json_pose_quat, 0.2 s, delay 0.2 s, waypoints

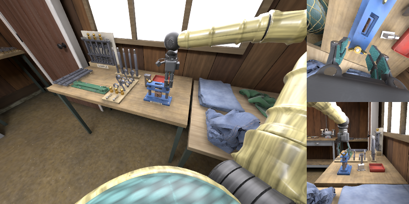R 627 -333 165, 0 -1 -100, 86 -51 0, 62. Base. Head -21 42. Camera 129 -31 515, 69 -27 -67, -37 -93 0
{"arm": {"position": [0.627, -0.333, 0.165], "rotation": [0.001, 0.869, 0.496, -0.003], "gripper": 0.062}, "base": [0.000, 0.000, 0.000], "head": [-0.375, 0.739]}

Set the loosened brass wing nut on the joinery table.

{"arm": {"position": [0.627, -0.331, 0.165], "rotation": [0.003, 0.869, 0.495, -0.001]}}
